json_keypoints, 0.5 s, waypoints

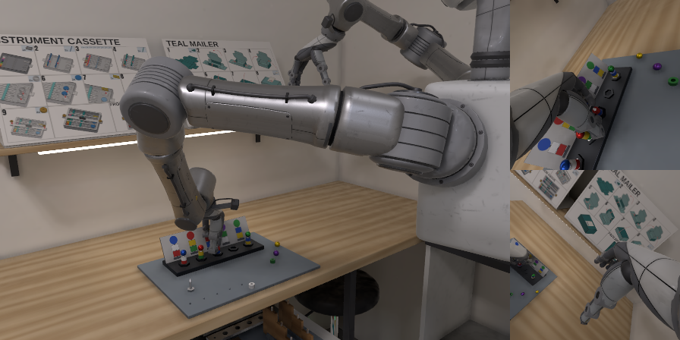R 545 -139 452, 0 0 -100, 100 0 0, 104, tips 9 -10 133, 25 112 135, 7 113 135, -11 113 131. L 641 143 38, 1 -1 -100, -62 78 -1, 13, tips 16 -31 122, 18 -72 123, 7 -48 76, -11 -44 68. Base. Camera -158 824 497, 67 -70 -23, -73 -69 -2
{"right": {"points": [545.1, -139.0, 571.6, 482.9, -139.1, 451.8, 606.6, -139.1, 451.4], "thumb": [8.8, -10.0, 133.1], "index": [24.9, 112.3, 134.9], "middle": [6.5, 112.7, 135.3], "ring": [-11.4, 113.1, 131.3]}, "left": {"points": [640.2, 144.7, 157.9, 631.2, 156.2, 37.7, 651.7, 130.6, 38.2], "thumb": [16.4, -31.0, 122.3], "index": [17.8, -72.4, 123.3], "middle": [7.0, -47.7, 76.0], "ring": [-10.7, -43.8, 67.7]}, "base": [0.0, 0.0, 0.000]}

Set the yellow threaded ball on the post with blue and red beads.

{"right": {"points": [545.4, -138.5, 571.5, 483.2, -138.7, 451.7, 606.9, -138.7, 451.4], "thumb": [8.8, -9.9, 133.1]}, "left": {"points": [632.1, 125.6, 187.6, 620.8, 134.2, 67.3, 646.0, 114.7, 67.8], "thumb": [16.7, -30.5, 122.4], "index": [17.8, -70.4, 123.3], "middle": [7.0, -47.3, 79.3], "ring": [-10.7, -43.0, 70.7]}, "base": [-0.2, 0.0, 0.000]}
